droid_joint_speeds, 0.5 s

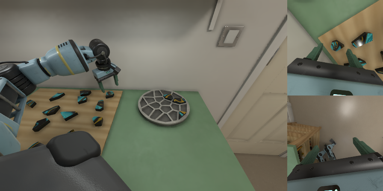R joints 72 115 -31 129 -68 87 -126, 307 -459 142, 0 1 -100, -50 -87 0, 110. L joints 114 80 -73 97 -96 95 -80, 480 533 83, 9 8 -99, -99 11 -9, 76. Torso joints 331. Base. Head 40 38. Camera 205 56 424, 60 51 -61, 64 -77 0

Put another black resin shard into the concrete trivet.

[0.00, 0.00, 0.00, 0.00, 0.00, 0.00, 0.00, 0.00, -0.13, 0.44, 0.03, -0.12, -0.08, -0.15, -1.01, 0.31, 0.000, 0.000, 0.000, 0.000, 0.00, 0.00]
